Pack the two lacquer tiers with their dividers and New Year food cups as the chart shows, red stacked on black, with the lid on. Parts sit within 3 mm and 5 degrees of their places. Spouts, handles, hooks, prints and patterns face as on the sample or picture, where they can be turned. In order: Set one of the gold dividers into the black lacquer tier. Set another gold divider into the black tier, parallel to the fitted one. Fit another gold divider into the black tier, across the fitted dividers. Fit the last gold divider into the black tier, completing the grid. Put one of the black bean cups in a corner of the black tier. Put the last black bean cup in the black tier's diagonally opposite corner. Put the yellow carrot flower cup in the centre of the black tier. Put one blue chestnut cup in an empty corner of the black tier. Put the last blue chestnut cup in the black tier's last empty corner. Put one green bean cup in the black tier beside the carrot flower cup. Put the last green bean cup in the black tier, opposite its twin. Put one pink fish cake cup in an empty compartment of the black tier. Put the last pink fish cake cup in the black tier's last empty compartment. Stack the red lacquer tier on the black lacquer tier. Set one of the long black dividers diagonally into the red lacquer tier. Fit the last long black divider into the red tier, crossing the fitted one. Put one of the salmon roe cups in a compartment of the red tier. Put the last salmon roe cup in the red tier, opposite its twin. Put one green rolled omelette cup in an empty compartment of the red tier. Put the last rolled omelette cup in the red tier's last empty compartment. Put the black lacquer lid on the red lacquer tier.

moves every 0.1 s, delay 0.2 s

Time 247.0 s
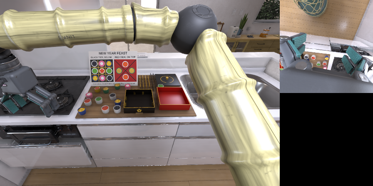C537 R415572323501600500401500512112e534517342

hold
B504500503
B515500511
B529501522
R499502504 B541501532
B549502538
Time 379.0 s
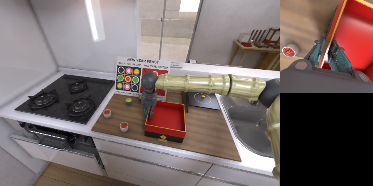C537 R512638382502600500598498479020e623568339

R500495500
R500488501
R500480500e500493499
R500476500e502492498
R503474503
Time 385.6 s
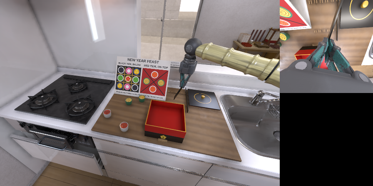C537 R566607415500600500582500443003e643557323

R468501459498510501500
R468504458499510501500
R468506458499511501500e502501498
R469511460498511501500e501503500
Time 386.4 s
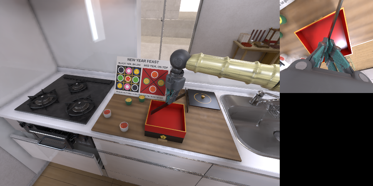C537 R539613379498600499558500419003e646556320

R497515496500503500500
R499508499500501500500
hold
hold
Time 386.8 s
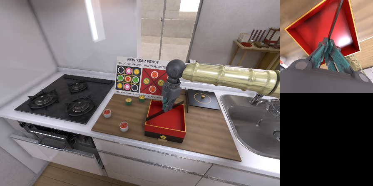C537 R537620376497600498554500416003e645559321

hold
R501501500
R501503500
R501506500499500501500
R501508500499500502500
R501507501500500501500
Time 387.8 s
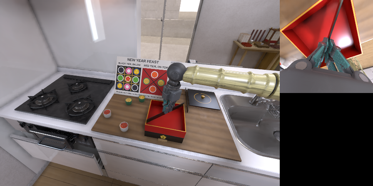C537 R538624376497600498554500416003e646561321

R498509499501500498500
R499509499501500499500
R500509499
R500511499
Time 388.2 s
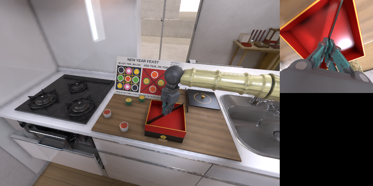C537 R537628376500600500554500416003e645561322

R500512500
R500511500
R499509500e500507501
R499506500e498506502
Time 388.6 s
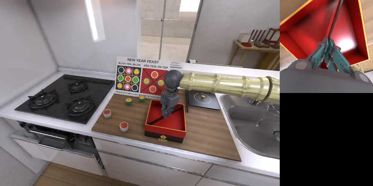C537 R537632376500600501554500416003e645563322

R500504500e499504501
R500502500
hold
hold
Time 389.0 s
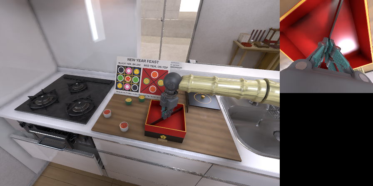C537 R537636376500600501554500416003e645565322

R500500500500500500510
R500500500500500500508
hold
hold
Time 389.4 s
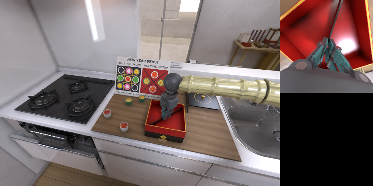C537 R537636376500600501554500416014e645565322

hold
hold
hold
R500495500
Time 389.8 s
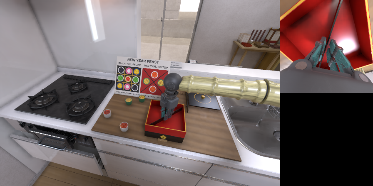C537 R537636376500600501554500416014e645565322

R500488500
R500481500
R501476501
R506474509500496500500
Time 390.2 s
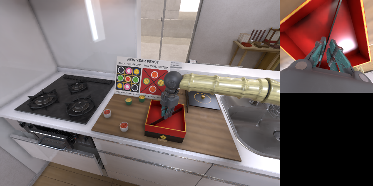C537 R538632376500600501554501416014e645564322

R512476518500492500500
R521482529500490500500e502497497
R527488537500489500500e502502498
R530493541500488500500e500502500
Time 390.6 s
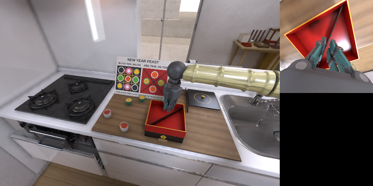C537 R543621384500600501562501422014e646559320

R530494542500488499500e500503501
R530496542500489499500
R530498542501489500500
R530500542501489500500
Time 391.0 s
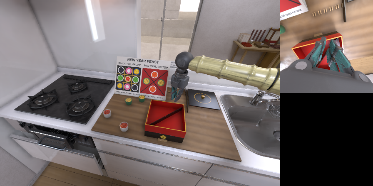C537 R556618402500600500575500434014e646560321

R531501542501489499500
R530502543501489499500
R530503543501489499500e489508511
R530506542501488499500
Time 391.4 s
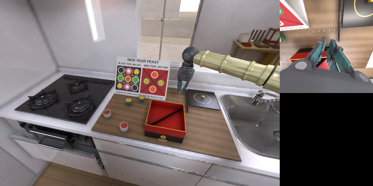C537 R570618421500600500585500447014e642561324

R530509541501488499500
R529513540501487499500
R526518538501487499500
R521524531501489499500
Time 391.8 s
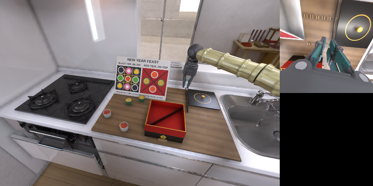C537 R583622439500600499593500464014e636564330

R514526521501491499500
R508522511501493499500
R502515504
R499507501501499500500
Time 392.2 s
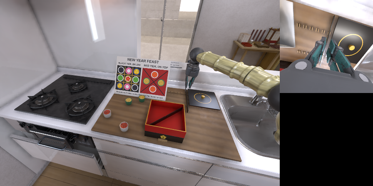C537 R590632449500600499597500478014e630570335

hold
hold
hold
R499501495
R499503490
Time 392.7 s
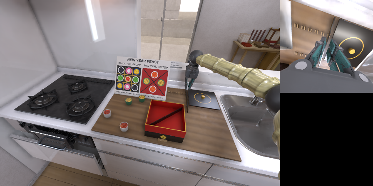C537 R590634449500600500598500479014e630571335

R498506482
R497510475
R497513474e519507486
R496514479e515509488
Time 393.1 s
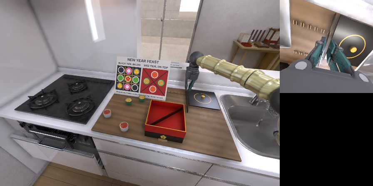C537 R590636443501600500598500479014e636571330

R497516487
R499517495
R499518499
R499516500
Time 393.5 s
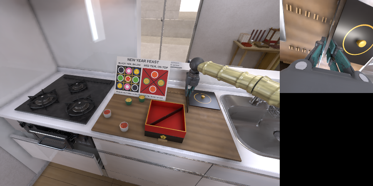C537 R589643436500600500598500479014e640575327

R499512500
R500507500
R500502500
hold
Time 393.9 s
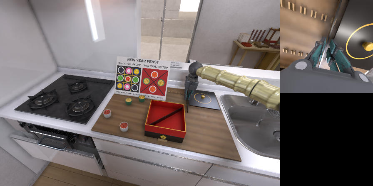C537 R588649436500600500598500479014e640577327

R499500500500500500486
hold
hold
hold
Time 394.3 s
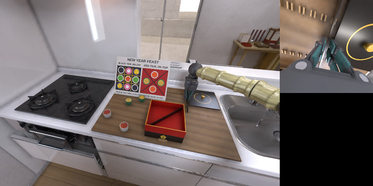C537 R588650436500600500598500479004e640577327

hold
hold
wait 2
R500493499
R500486499
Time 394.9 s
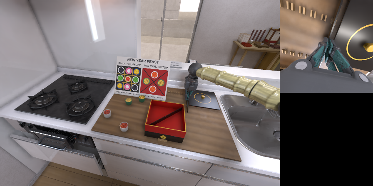C537 R588650436500600500598500479003e640577327

R500474499500498500500
R498464498500495500500
R494455494499491500500
R489451489499489500500e502481497
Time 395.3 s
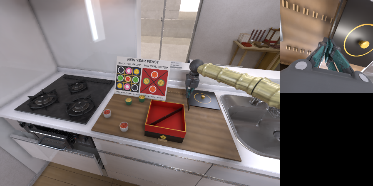C537 R589642435500600500598500481003e640574327

R483452482499488500500e505481493
R478457475499487500500e506481492
R473465469499487500500e506485493
R469474464498487500500
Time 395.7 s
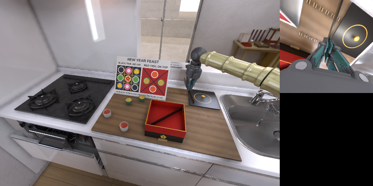C537 R583621429500600500600500498003e642565325

R465483461498487500500
R464490459498487500500
R463495459499488500500
R463498458499489500500e502500498
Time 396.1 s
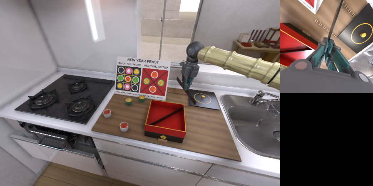C537 R569611413501600499598499518003e645559321

R463502458498489500500e500502500
R463504459498489501500e498501502
R462506458498488501500e496501504
R463509459498488500500e495503506
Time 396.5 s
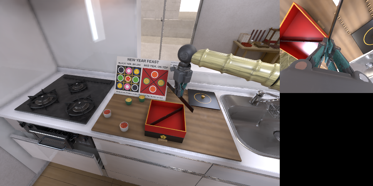C537 R554610395502600498594499534003e646558320

R468515464499489500500
R475518472499490500500
R485518483499493500500
R494515494499497500500
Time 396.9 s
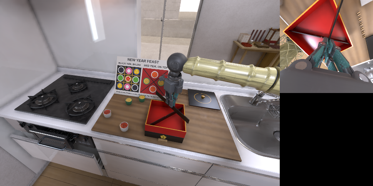C537 R539616377503600497586499552003e644559322

R498509499
hold
hold
hold
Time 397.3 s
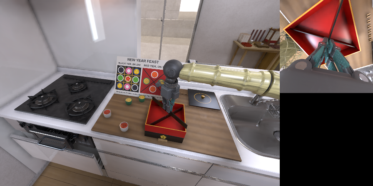C537 R537620376503600497584499554003e643561323

R499502500
R499504500499500500500
R500506500
R500507501499500499500
R499507502
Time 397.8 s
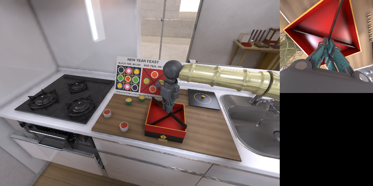C537 R537622376503600496584500554003e643562324

R498505502501500501500
R498505501503500502500
R500505499504500502500
R501508498503500502500e505509496
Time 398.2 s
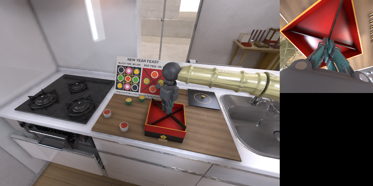C537 R537625377503600496584500554003e643563324

R500510499
R500510499501500501500
R500509499
R500510499
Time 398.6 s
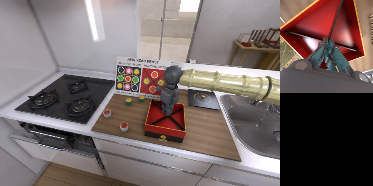C537 R537628376501600500584500554003e645566323

R500511500
R500511500
R500509500
R500507500
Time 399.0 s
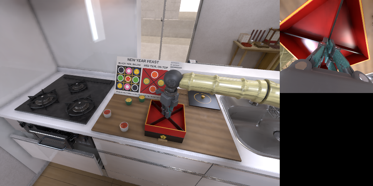C537 R537632376500600500584500554003e645568322

R499505500
hold
hold
hold
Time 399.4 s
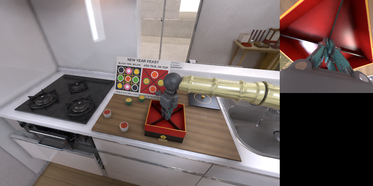C537 R537636376500600500584500554003e645569323

R500500500500500500510
R500500500500500500508
hold
hold
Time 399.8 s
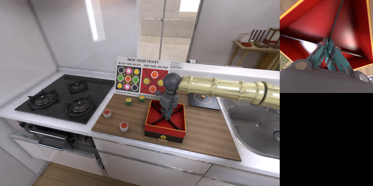C537 R537636376500600500584500554011e645569323

hold
hold
R500494500
R500487500
R500480500e500493499
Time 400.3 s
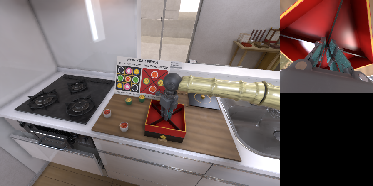C537 R537636376500600500584500554014e645568323

R498475500500499500540e499492500
R487474502500495500540
R473476506500490500540
R459483509500486499521
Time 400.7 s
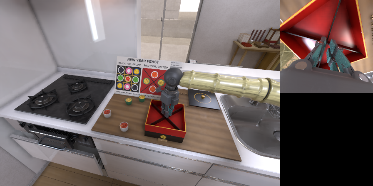C537 R537628376500600500584500555017e645566322

R450489510500484499500e460494531
R446493510500484500500e455497532
R446495511500485501500e454499530
R446496511500486500500e453499528
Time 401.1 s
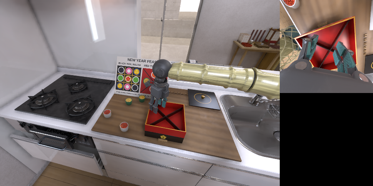C537 R521620379501600500572499570058e632561333

R446498511501486500500e454500525
R446500511501485501500e451499523
R446501511500485501500e450501521
R446502511500485500500e449502519
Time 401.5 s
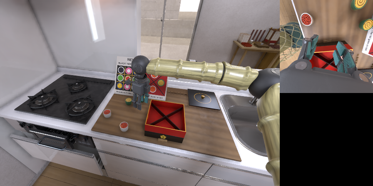C537 R494618385501600500552499585058e606560347

R447504511501486500500e451504516
R447507511501485501500e451508514
R448511511501484501500
R450516510501483500500
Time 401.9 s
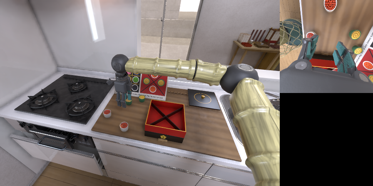C537 R474619389501600500534500594058e589561353

R453522509501483500500
R463528508501485501500
R476532506501487501500
R489526503501491501500
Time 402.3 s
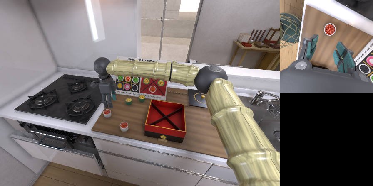C537 R449627393501600500506500600058e563567358

R496517501501495501500
R500508500
R501502500500500500500
hold
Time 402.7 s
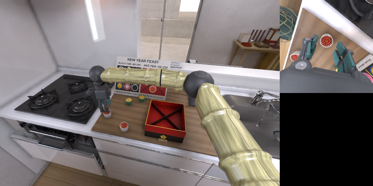C537 R444637394501600501495499600058e559571359

R500500500
R500501500
R500505500e501506500
R500510501e501509500
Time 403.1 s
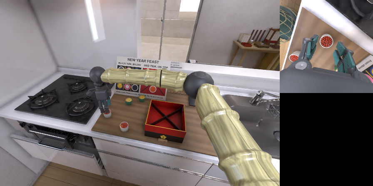C537 R444637395501600500495500600058e559571359

R500516501
R500519500
R500517499
R500513500
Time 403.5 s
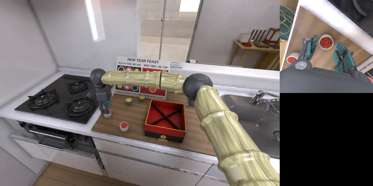C537 R444642395501600500495500600058e559576359

R500507500
hold
hold
R500500500500500500489
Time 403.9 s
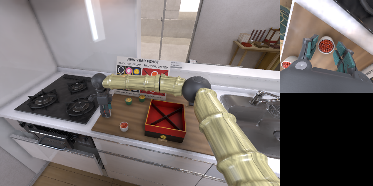C537 R444647395501600500495500600058e559577359

hold
hold
hold
hold
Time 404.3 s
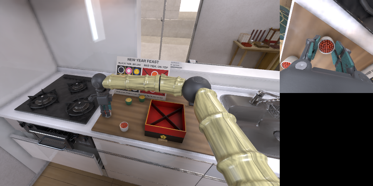C537 R444647395501600500495500600048e559577359

hold
R500494500
R500486500
R502474500500497500500
R504464499500493500500
R510455496500490500500
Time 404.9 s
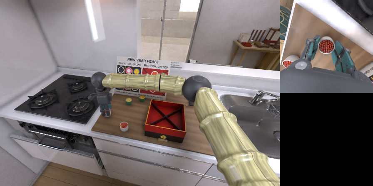C537 R445643395501600500494500600048e560574359

R517452493500487500500e520476497
R527454489500485500500e529480496
R536461486500484500500
R543469484499484500500
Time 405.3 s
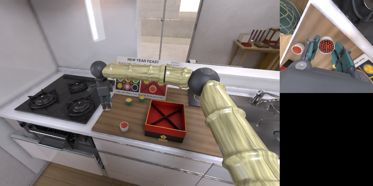C537 R450624393500600501478499597048e568564357

R547477482499484499500
R549484481499485499500e549495488
R551489480499485500500e550500486
R552494480499486500500e552501483
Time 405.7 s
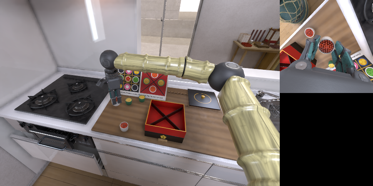C537 R467612387500600501458499591048e583559354

R553497480499487499500e551502481
R552500479499487499500e550504479
R552502479499486499500e551505476
R552503480500487500500e548507474
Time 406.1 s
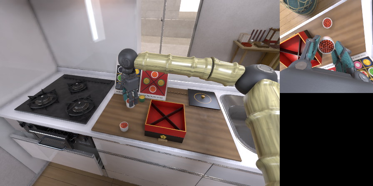C537 R489609378500600501439499580048e605559347

R553504480499487500500e548508471
R552506480499486499500e547508469
R551509480499486499500e545509467
R544513482499487499500e540512469
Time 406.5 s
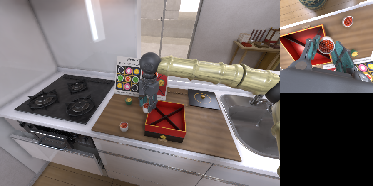C537 R515610369500600501423499563048e633563332

R537516485499488499500
R522516491500492499500
R509514496500496500500
R501508499
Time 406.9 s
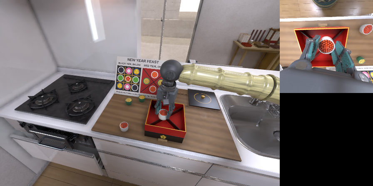C537 R532616362500600501412500548048e646568321

hold
hold
R500504500
R500509501
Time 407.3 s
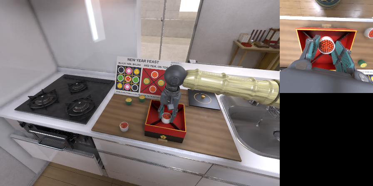C537 R534619361500600501411500546048e647569320

R500513501
R500517500
R500519500e499513501
R500518500
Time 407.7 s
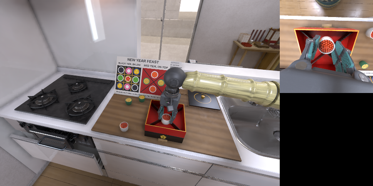C537 R534623361500600501411500546048e647571320

R500515500
R499513499
R499509500
R500506500500499500505
